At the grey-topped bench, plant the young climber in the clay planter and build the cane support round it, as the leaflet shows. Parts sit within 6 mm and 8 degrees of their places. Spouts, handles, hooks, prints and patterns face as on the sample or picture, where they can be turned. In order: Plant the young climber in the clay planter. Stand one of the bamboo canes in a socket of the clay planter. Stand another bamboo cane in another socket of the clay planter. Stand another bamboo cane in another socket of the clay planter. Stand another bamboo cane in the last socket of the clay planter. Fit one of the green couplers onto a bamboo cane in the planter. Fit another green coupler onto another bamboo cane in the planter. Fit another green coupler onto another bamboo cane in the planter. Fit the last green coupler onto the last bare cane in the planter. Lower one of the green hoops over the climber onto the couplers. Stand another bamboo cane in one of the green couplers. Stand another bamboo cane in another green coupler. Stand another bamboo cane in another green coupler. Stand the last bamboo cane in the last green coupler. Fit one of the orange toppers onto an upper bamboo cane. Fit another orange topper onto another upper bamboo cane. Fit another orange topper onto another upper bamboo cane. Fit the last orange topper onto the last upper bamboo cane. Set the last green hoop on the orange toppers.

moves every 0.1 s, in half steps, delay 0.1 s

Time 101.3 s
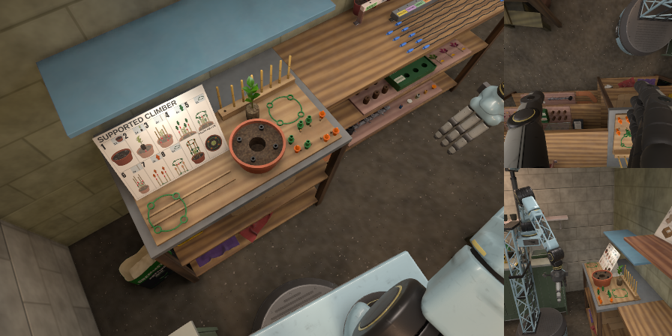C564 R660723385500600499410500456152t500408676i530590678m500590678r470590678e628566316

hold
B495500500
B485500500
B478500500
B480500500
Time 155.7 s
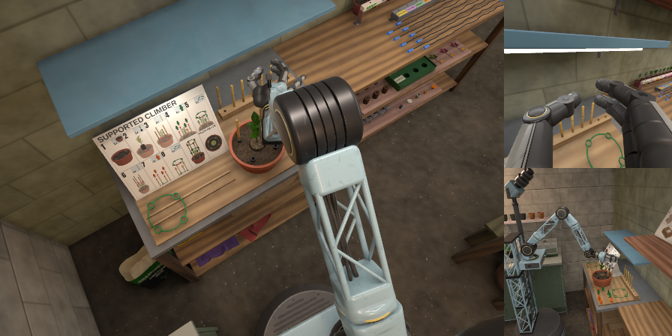C564 R506724451492516598600499508021t500476676i530522678m500521678r470625657e521612323

R532530552498468500500
R532532552500468500500e564540551
R528536552500466500500e565548553
R526540551498466500500e569554552
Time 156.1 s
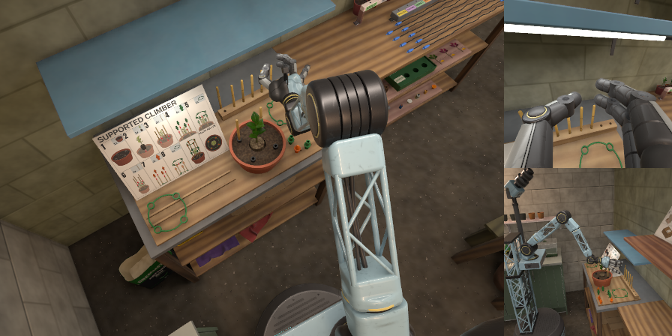C564 R513732462467518593594499533021t500476676i530522678m500521678r470624657e538621336

R528546548498466500500e569562552
R526550549498464500500e565572553
R524560551498462500500
R522568549498462500500
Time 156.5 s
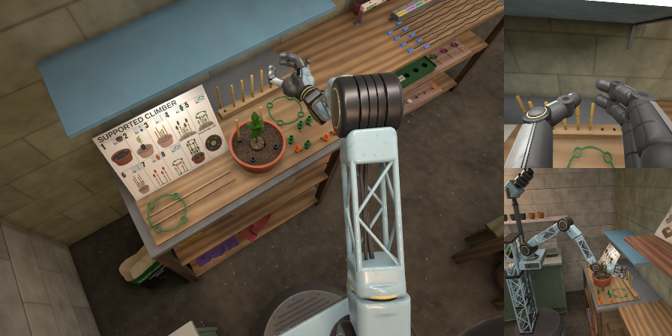C564 R518743472445520581583500556021t500476676i530522678m500521678r470624657e551636347

R521576545500464500500
R517576542500468500500
R511564531500476500500
R507544521500484500500
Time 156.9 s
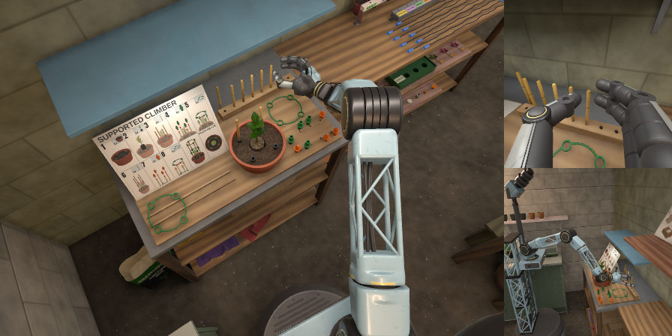C564 R521759480428521566568500574021t500476676i530522678m500521678r470625657e560658356

R502520510
R499506504
hold
hold
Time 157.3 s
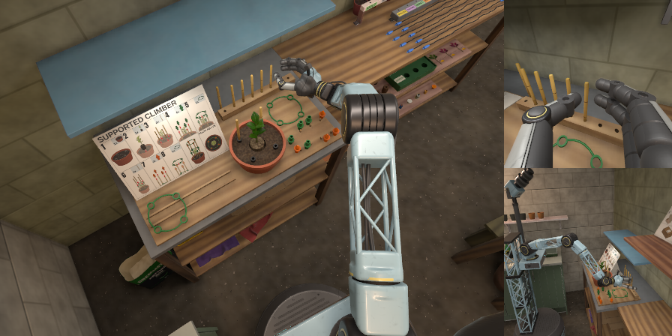C564 R521761481426521564565500576021t500476676i530522678m500521678r470625657e561663358

R500500500
hold
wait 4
R487502506500498500500
R474506514
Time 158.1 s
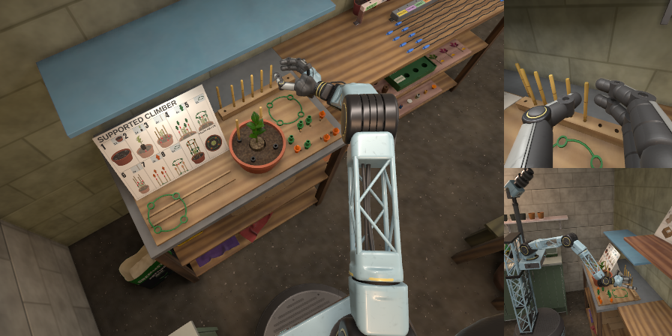C564 R521761482426521564565500576021t500476676i530522678m500521678r470625657e561663358

R467510519
R469510519
R474506516
R480504515
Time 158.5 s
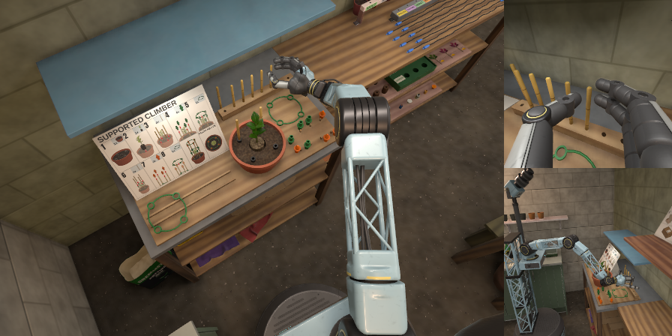C564 R513763486425521563565500576021t500476676i530522678m500521678r470625657e557668359

hold
R496500503
R500498500
hold
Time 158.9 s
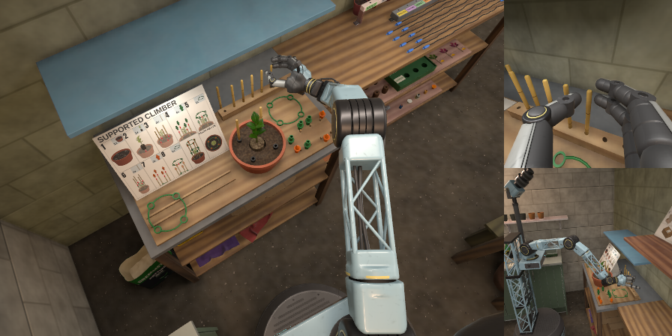C564 R512764487425521563565500576021t500476676i530522678m500521678r470625657e557670359

Rt500502500i500499500m500499500
Rt500506500i500495500m500496500
hold
Rt500506500i500495500m500495500
Rt500506500i500495500m500495500
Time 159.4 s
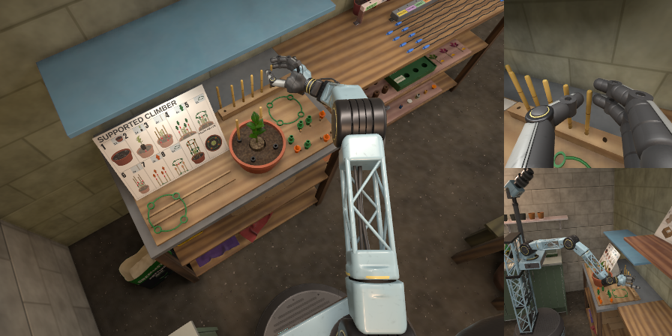C564 R512764487425521563565500576012t500482676i530517678m500517678r470625657e557670359

Rt500505500i500495500m500495500
Rt500506500i500495500m500495500
Rt500500499i500495500m500500499
Ri500495500m500500499
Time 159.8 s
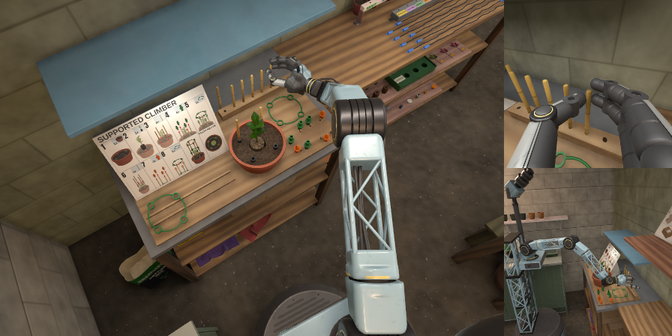C564 R512764487425521563565500576007t500485677i530511678m500515679r470625657e557670359

Rt500503499i500500499m500497499
Rt500508497i500498498m500493498r500497502
Rt500513496i500494497m500489497r500493506
R500496500t500515494i500491497m500486495r500492506
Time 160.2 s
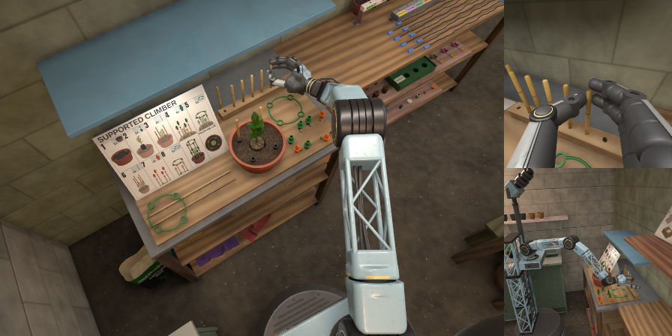C564 R512764487425521563565500576005t500488675i530507676m500516679r470621659e557670359

R500478500i500493497m500485494r500492506
R500458500t500511495m500483493r500492506
R500450498r500492505
R501452492r500492505
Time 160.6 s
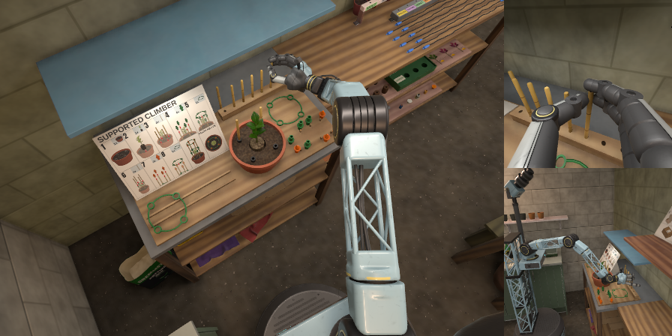C564 R512757487426521563565500576003t500490675i530501673m500517679r470611667e557664358

R502464471500502500500m500482493r500492505
R502472447r500492505
R502472421500504500500r500492504e494422473
R503466402500504500500r500491504e492408463
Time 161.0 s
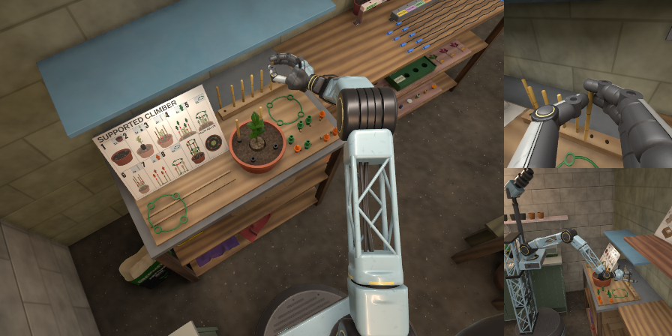C564 R513750477427521565567500574003t500490675i530501673m500517679r470601673e556650354

R504462394500504500500e496406458
R506460392500504500500
R506460394500504500500
R504458394500506500500
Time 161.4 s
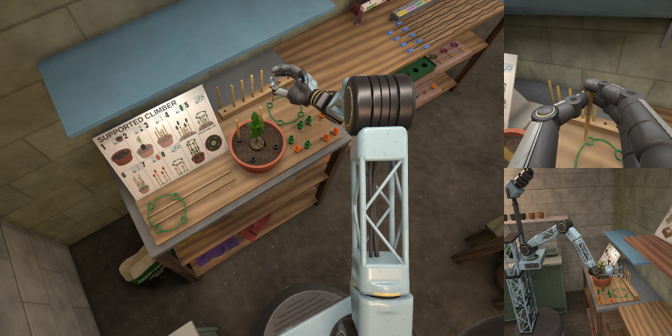C564 R514741454430520569570500571003t500490675i530501673m500517679r470595675e555630344

R504458394500508498500
R502462392502508498500
R501472391502508500500e488438449
R501482391500508500500e487448453
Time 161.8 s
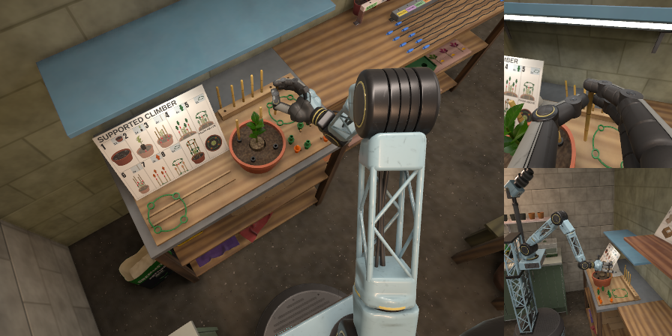C564 R515733431436521574575498566003t500490675i530501673m500517679r470595675e554614332

R500488397500508500500e490458461
R498492405500506500500e493468469
R498496419500504500500e494476477
R498498436500504500500
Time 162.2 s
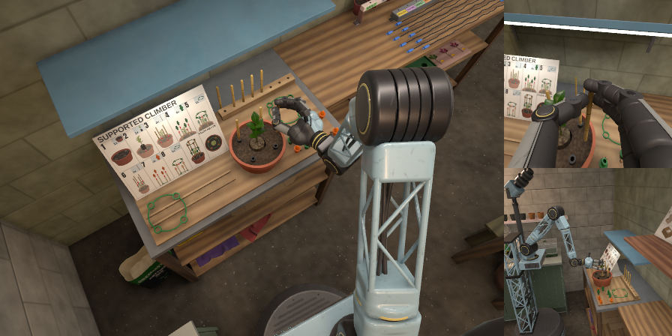C564 R515731410440521577579498562003t500490675i530501673m500517679r470595675e551606324

R499502456t500510496m500481492r500499501
R500510474
R500508490500500502500
hold
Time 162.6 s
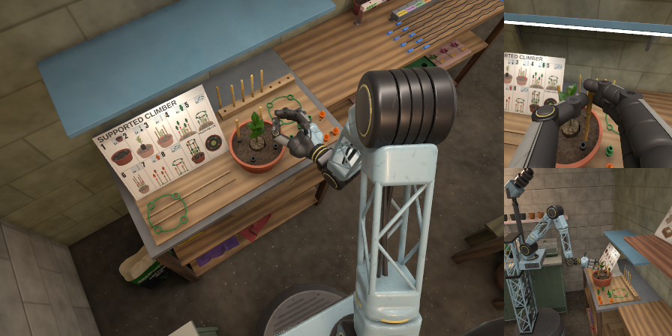C564 R515732404441520578580498560003t500490675i530501673m500517679r470595676e551605324

R500500498500500500500
hold
hold
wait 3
R500504498
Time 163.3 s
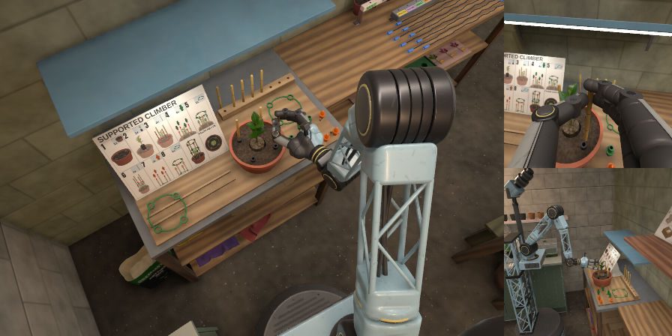C564 R515732403441520578580498560003t500490675i530501673m500517679r470594676e551605324

R498510498
R496516499
R496516499
R498518498
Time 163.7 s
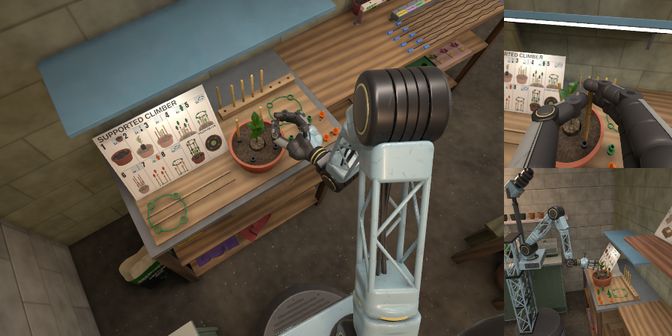C564 R514735403441520578580498560003t500490675i530501673m500517679r470594676e551607326

R500520498
R500518498
R500516500
R500514500t500509496m500480491
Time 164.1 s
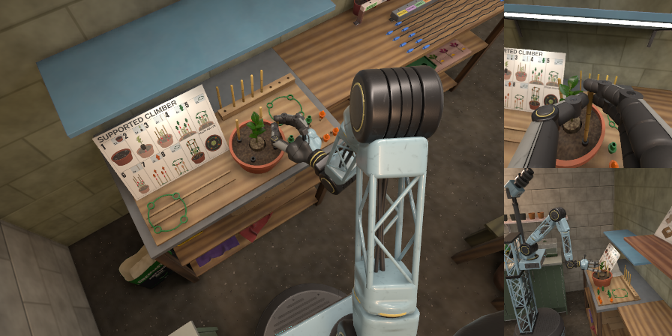C564 R514739403441520578580498560003t500490675i530501673m500517679r470594676e551610328

R500512500
hold
hold
hold
R498510500
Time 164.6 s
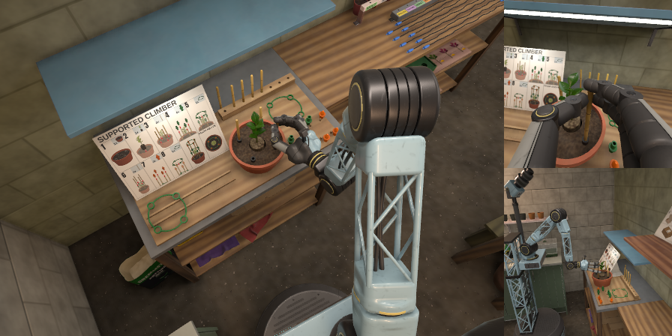C564 R514740403441520578580498561003t500489675i530501673m500516679r470594676e551612330

R498520500
R498526500
R498530500
R500532500
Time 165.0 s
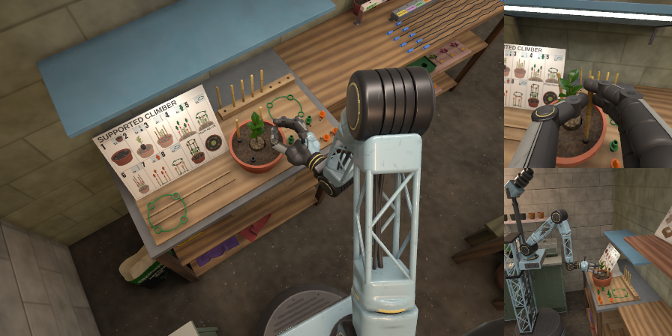C564 R514744403441520578580498561003t500489675i530501673m500516679r470594676e551616333

R500532502
R500534502
R500534500e491530520
R500528498
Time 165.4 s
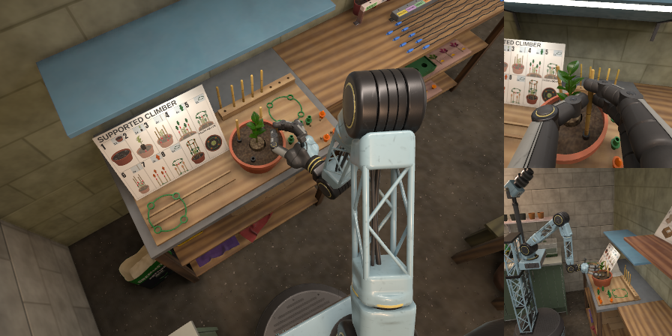C564 R514750403441519578579498561003t500489675i530500673m500516679r470594676e550621338

R500520500t500513494i500500501m500485495
hold
hold
R500516500
